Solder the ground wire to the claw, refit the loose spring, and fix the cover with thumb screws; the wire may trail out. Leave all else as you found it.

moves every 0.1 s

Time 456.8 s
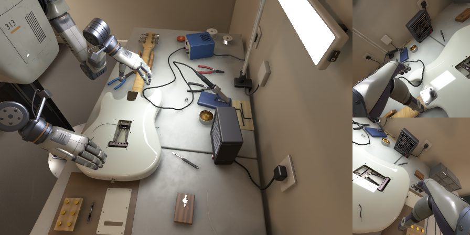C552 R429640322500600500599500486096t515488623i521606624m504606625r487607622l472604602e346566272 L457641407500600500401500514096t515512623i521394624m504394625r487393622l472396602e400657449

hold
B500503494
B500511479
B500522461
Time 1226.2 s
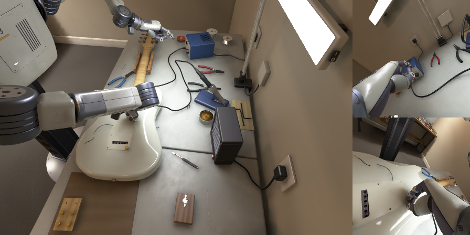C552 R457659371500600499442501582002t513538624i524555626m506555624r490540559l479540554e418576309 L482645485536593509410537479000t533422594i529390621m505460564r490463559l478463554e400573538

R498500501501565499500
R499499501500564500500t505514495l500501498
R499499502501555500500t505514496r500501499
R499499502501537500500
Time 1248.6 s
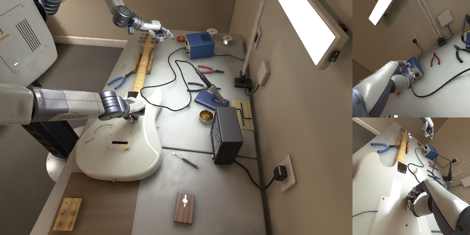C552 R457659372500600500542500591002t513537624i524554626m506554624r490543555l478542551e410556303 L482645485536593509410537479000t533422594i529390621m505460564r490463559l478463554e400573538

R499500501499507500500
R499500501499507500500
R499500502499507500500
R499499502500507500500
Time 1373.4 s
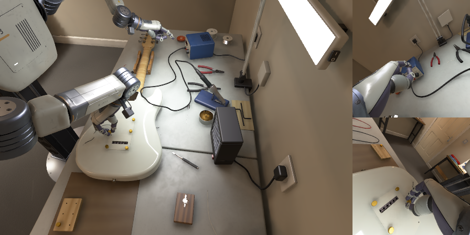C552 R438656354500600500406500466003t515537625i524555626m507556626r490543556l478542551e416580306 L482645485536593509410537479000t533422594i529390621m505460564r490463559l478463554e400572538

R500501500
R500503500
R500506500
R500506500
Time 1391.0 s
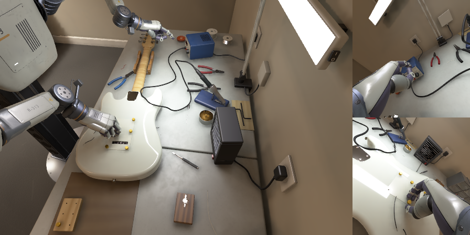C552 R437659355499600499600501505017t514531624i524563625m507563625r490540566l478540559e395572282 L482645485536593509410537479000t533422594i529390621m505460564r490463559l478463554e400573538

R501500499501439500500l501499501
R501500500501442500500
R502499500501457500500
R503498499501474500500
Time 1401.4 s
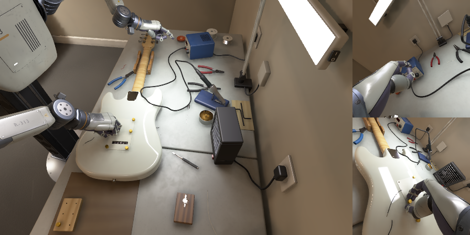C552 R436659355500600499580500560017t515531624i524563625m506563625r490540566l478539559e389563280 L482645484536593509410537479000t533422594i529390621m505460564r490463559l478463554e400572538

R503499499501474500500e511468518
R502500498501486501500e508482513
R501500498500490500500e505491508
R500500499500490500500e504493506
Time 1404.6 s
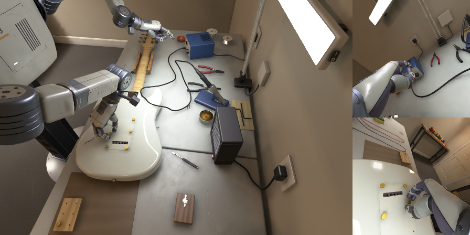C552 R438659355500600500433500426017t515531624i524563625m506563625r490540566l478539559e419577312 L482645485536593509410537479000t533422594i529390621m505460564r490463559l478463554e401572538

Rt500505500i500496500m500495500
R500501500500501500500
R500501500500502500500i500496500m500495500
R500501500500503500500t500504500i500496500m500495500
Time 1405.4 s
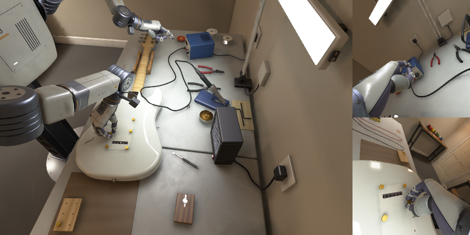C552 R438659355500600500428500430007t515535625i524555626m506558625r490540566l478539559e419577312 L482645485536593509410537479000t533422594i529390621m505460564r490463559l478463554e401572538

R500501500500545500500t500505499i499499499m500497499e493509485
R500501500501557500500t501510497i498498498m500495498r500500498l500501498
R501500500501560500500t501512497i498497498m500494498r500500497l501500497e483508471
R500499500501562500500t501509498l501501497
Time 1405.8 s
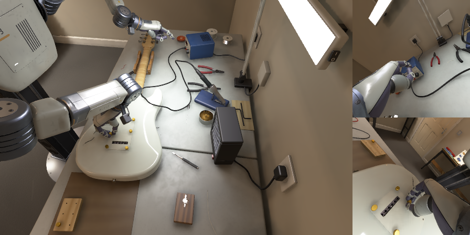C552 R438659354501600500401501487003t515537624i524555625m506557625r490540564l478539558e415581304 L482645485536593509410537479000t533422594i529390621m505460564r490463559l478463554e400572538

R500499500500562500500r500500497l501501497e476504465
R499500500500562500500r500500497
R500500500500562500500l500500498e466500460
R500500500501562500500r500501497l500500498
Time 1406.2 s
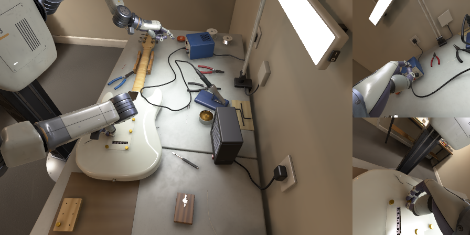C552 R438659354500600499422501562003t515537625i524555625m506556625r490540561l479540555e405583291 L482645485536593509410537479000t533422594i529390621m505460564r490463559l478463554e401572538

R500499500501561500500e461494463
R500499500501561499500r500501497l500501498
R500499500500560499500e464482473
R500500501500554499500
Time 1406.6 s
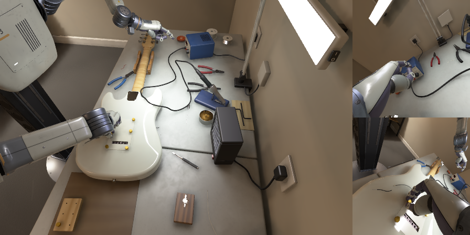C552 R437659354500600499488501599003t515538624i524555625m506557625r490541557l478541552e390580278 L482645485536593509410537479000t533422594i529390621m505460564r490463559l478463554e400572538

R501500501501547500500t500508497r500501499l500501499e484472491
R501500501501540500500t500510496i499495498m499494497e497461502
R501499501501531500500t500509497m499495498r500501499
R502499501500522499500t500510497r500501499e513457517
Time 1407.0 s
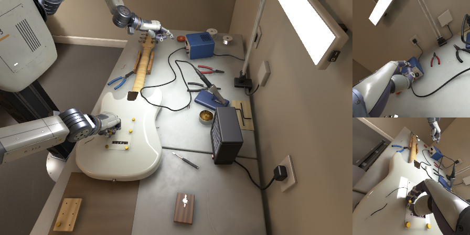C552 R437659354500600499540501591003t515537624i524554625m506556625r490542556l478542551e387567278 L482645485536593509410537479000t533422594i529390621m505460564r490463559l478463554e400572538

R501500500500517500500t500508497i499496499e513464518
R501499500500515500500t500510497m500495498e508478512
R500500501501515501500t500512496i499495498m500495497
R501500501501515500500t500510496i499496498
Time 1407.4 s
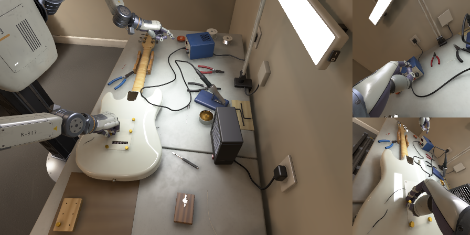C552 R437659355500600499558500581003t514537624i524553625m506556625r490543556l478542551e390559281 L482645485536593509410537479000t533422594i529390621m505460564r490463559l478463554e400573538

R501500500500515500500t500509497i499498499m500496498
R501499500500517500500t501511496i499498499m500495498
R500500501499528500500t501508497i499498499m500496498
R501500500500541500500t501508498e490546491 Le500501500
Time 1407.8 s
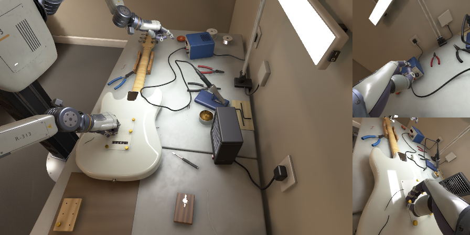C552 R437660355500600499576501565003t514537624i523554625m506556625r490543556l478542551e383573275 L482645485536593509410537479000t533422594i529390621m505460564r490463559l478463554e400572538

R501500500500552500500t501509497
R501499500500558499500t501510497i499497499m500495498e520537513
R502499501500561499500t501511496i499495498m500494497
R502499500500562499500t501512496e542531535
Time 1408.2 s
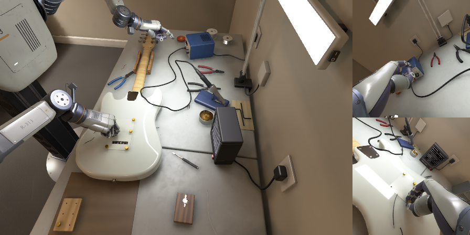C552 R437659355500600500600500501003t515537624i523554625m506556625r490543556l478542551e388588278 L482645485536593509410537479000t533422594i529390621m505460564r490463559l478463554e400573538

R502500500500562500500
R501499500499562500500i499496499e542528543
R501500500499562501500e542512546
R501500500499562501500e542490545
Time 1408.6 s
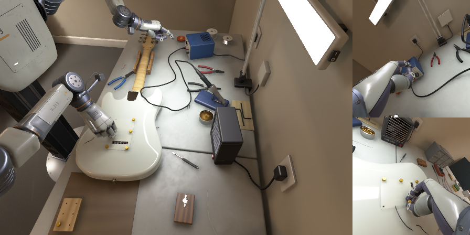C552 R437660355501600501571500430002t515537624i524554625m506556625r490543556l478542551e403598292 L482645485536593509410537479000t533422594i529390621m505460564r490463559l478463554e400573538

R501499500499562501500e539474543
R501499500499562501500e532469538
R500499499499548501500e521472526
R500499499500527501500
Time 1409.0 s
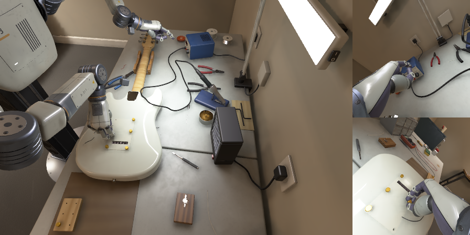C552 R438659355501600500504500400002t513538624i523553625m506557625r490543556l478542551e415589306 L482645485536593509410537479000t533422594i529390621m505460564r490463559l478463554e400573538

hold
Rt503508498i500499500m500494498
hold
Rt503506498m500495498
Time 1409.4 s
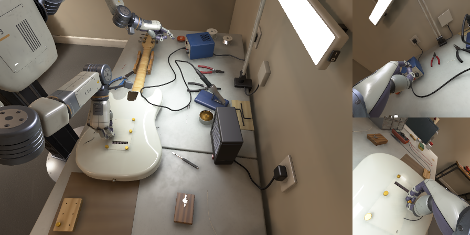C552 R438659355501600500496500400003t513537624i524553625m506557625r490543556l478542551e416588307 L482645485536593509410537479000t533422594i529390621m505460564r490463559l478463554e400573538

R500499500500499500500t501502499i500500499m500499499e501494501
R500499500500498500500t500499500i500501500m500501500e502490502
R500499500500497500500t500497500i500504500m500504500e502489502
R499499500500492500500t500495500i500506500m500505500r500500501e500493499
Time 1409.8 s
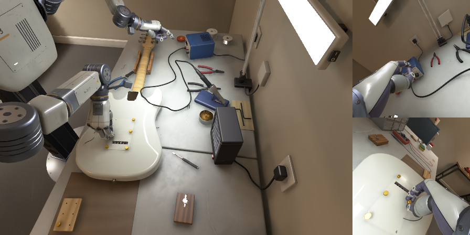C552 R438659355501600500498500400007t513535624i524555625m506559625r490543556l478542551e417585307 L482645485536593509410537479000t533422594i529390621m505460564r490463559l478463554e400573538

R500500500500473500500t501495500i500508500m500505500r500497503l500500503
R500500500500453500500t502497500m500502500r500498506l501498505e493480487
R499500499499440500500r500499504l501497504
R498499500500437500500r500500502l501498504e482470473
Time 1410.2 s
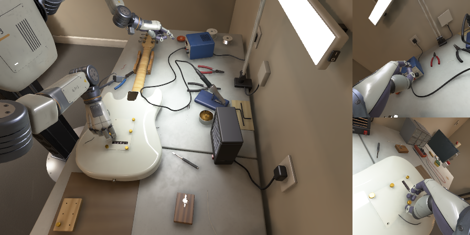C552 R438659355501600500546500411017t514531624i524563625m506563625r490541561l479540556e414579303 L482645485536593509410537479000t533422594i529390621m505460564r490463559l478463554e400573538

R499500500500437500500r500500502l500499503e476470468
R499500500500436500500l500500502
R499500499500436500500r500500502l500500502e456489453
R499499499500435500500r500500502e445503446
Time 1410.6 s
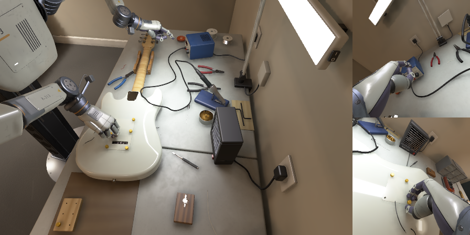C552 R437659355500600500596500473017t514531624i524563625m506563625r490540563l478539559e403570290 L482645485536593508410537479000t533422594i529390621m505460564r490463559l478463554e400573538

R500499498500436500500r500500502
R500500498501442499500r500500502
R501499499501462499500
R501499500501483500500
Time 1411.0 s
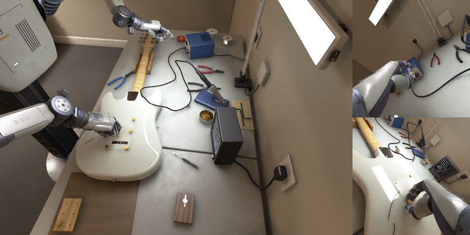C552 R437659355501600499590500544017t514531624i524563625m506563625r490540566l478539559e389567279 L482645484536593509410537479000t533422594i529390621m505460564r490463559l478463554e400573538

hold
hold
hold
hold
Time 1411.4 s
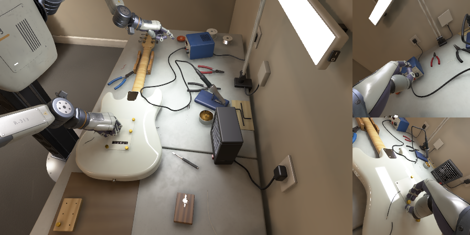C552 R437659355500600500588500547017t514531624i524563625m506563625r490540566l478539559e389565279 L482645485536593509410537479000t533422594i529390621m505460564r490463559l478463554e400573538

R500501500500501500500t501504500i500496500m500495500
R500502500500502500500e498508497
R500502500500503500500t500504500i500496500m500495500e497512496
R500501500500503500500t500503500i500496500m500495500e496512495
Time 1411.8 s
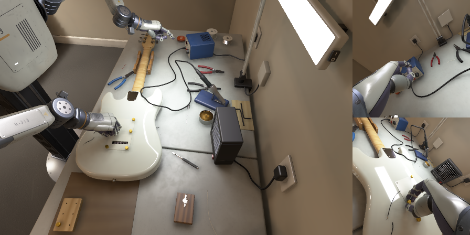C552 R437659355500600500589500545009t515534624i524559625m506558625r490540566l478539559e388568278 L482645485536593509410537479000t533422594i529390621m505460564r490463559l478463554e400573538

R500500500500503500500t500503500i500496500m500495499e496510495
R500500500500506500500t500504500i500496500m500499499e496513495
R500500500500522500500t500499500i500495500
R500500501500541500500t500503499i499499499m500497499
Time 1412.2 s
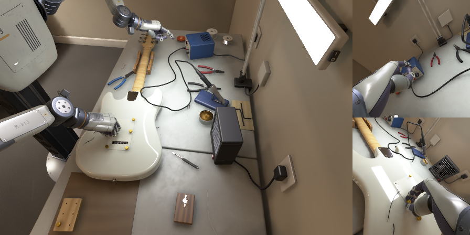C552 R437659354500600500594500535005t515535625i525555626m506556625r490540566l478539559e387573277 L482645485536593509410537479000t533422594i529390621m505460564r490463559l478463554e400573538

R500500501500555500500t501508497i498498498m500494498r500500498l500500498
R500501501500561500500t502513496i498496498m499492497r500500497l501500497e540533532
R500500501500564500500e545528541
R501500501499565500500r500500497l501501497e545524546
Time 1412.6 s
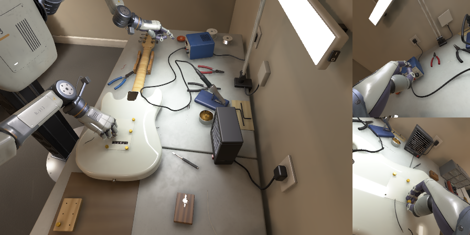C552 R437659355500600501593500462002t513537624i524555625m506555625r490540563l479539557e399585286 L482645485536593509410537479000t533422594i529390621m505460564r490463559l478463554e400573538

R501500500499564500500i499495498r500500497e538521545
R501500500499564500500t505511496r500500497l500500498e535506545
R501500500499564500500r500500497l500500498e533485544
R501500500499562500500t507509497i499497499m500495498l500500498e527478538
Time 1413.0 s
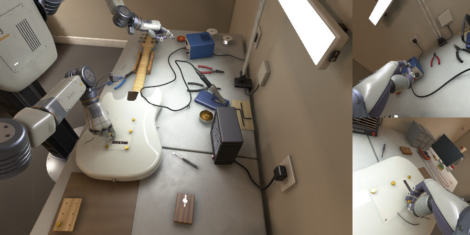C552 R437660355501600501536500407001t510538623i524554625m506554625r490540560l479540554e413589302 L482645485536593509410537479000t533422594i529390621m505460564r490463559l478463554e400573538

R501499500499545500500t506510497i498496498r500501497l500501498
R501499499500524501500l500501498
Rm500494497
Rr499501499l500501499
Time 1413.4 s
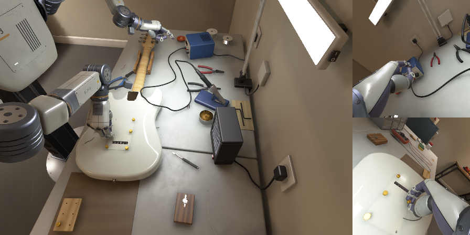C552 R437659355500600500496500400001t510538623i523554624m506554625r491541557l479541552e417586307 L482645485536593509410537479000t533422594i529390621m505460564r490463559l478463554e400573538

R500500500
Rt504506498i500497499m500497498r500501500
Rt501501500i500499500m500499500r501500500l500499500
Rt500498500i500502500m500502500r501499500
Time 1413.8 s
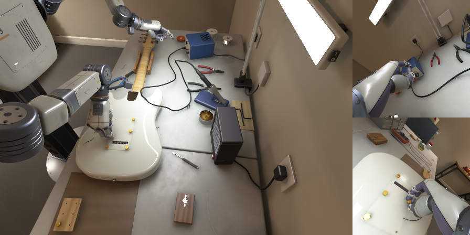C552 R437659355500600500496500400002t509538623i524555625m506554625r490542556l478541551e417586307 L482645485536593509410537479000t533422594i529390621m505460564r490463559l478463554e400573538

Rt500496500i500504500m500504500
Rt501495500i500505500m500505500
hold
Rt502498500m500505500r499500503l500500503
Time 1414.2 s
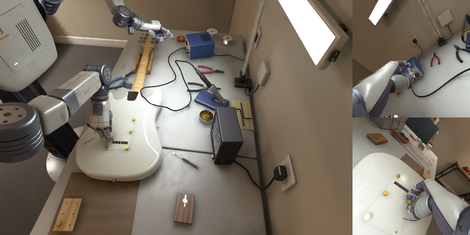C552 R437659355500600500496500400012t510533623i524560625m506559625r491541556l478541551e417586307 L482645485536593509410537479000t533422594i529390621m505460564r490463559l478463554e400573538

Rt503499501i500502501r499499503l501499503
Rt504499501r499499507l501499506
Ri500502500
R500495500i500501500l500500504
